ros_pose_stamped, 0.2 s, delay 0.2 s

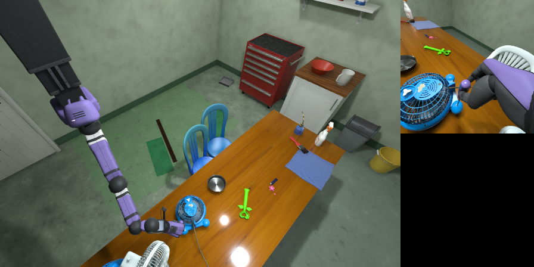R 638 102 992, -21 39 -90, 90 43 -3, 2, tips 16 31 121, 16 63 122, 7 32 70, -8 28 65, -17 31 56. Base. Camera 967 -40 2238, -48 44 -76, 68 73 0
pose: {position: {x: 0.6383, y: 0.1019, z: 0.9918}, orientation: {x: -0.524, y: -0.820, z: -0.110, w: 0.201}}
gripper: {position: 0.0016}
thumb: {thumb_x: 0.0159, thumb_y: 0.0310, thumb_z: 0.1213}
index: {index_x: 0.0158, index_y: 0.0628, index_z: 0.1223}
middle: {middle_x: 0.0066, middle_y: 0.0325, middle_z: 0.0699}
ring: {ring_x: -0.0081, ring_y: 0.0285, ring_z: 0.0646}
little: {little_x: -0.0168, little_y: 0.0311, little_z: 0.0562}
base: {forward: 0.0000, left: 0.0000, turn_left: 0.000}

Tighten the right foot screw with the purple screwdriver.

pose: {position: {x: 0.6372, y: 0.1029, z: 0.9883}, orientation: {x: -0.524, y: -0.820, z: -0.110, w: 0.201}}
gripper: {position: 0.0000}
thumb: {thumb_x: 0.0202, thumb_y: 0.0694, thumb_z: 0.0995}
index: {index_x: 0.0236, index_y: 0.0228, index_z: 0.1023}
middle: {middle_x: 0.0066, middle_y: 0.0317, middle_z: 0.0703}
ring: {ring_x: -0.0082, ring_y: 0.0286, ring_z: 0.0634}
little: {little_x: -0.0164, little_y: 0.0311, little_z: 0.0570}
